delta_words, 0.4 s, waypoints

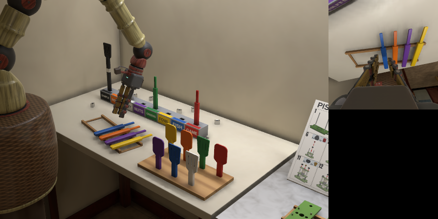R -188 797 1727, -36 91 -21, 50 -1 -86, 30. Base. Camera 889, 0 42 91, 100 0 0

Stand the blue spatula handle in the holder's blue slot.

R left 28 down 11 near 23 tipnear 7 ccw 5 tipleft 11
